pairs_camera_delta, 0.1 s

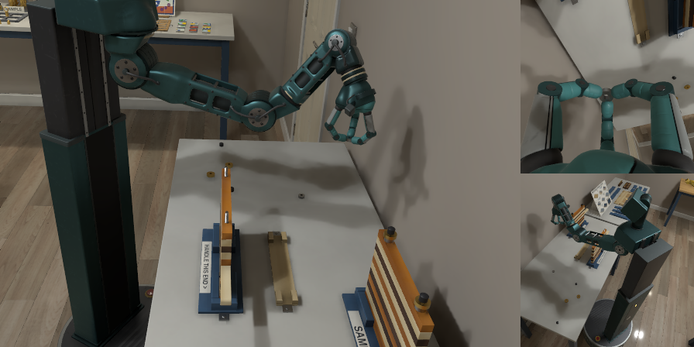R 224 -81 1262, -6 86 50, -66 -41 63, 16, tips 0 -17 135, 13 8 135, -14 8 135. Base. Camera 864, 6 -86 -50

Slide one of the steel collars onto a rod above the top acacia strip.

position x=+0 y=-1 z=+1 rotation rx=-0.1 ry=+0.0 rz=+0.0 grip=-15 thumb thumb_x=+0 thumb_y=+3 thumb_z=-2 index index_x=-4 index_y=-5 index_z=-3 middle middle_x=+4 middle_y=-3 middle_z=-3 | base forward=-23 left=+1 turn_left=-7.2
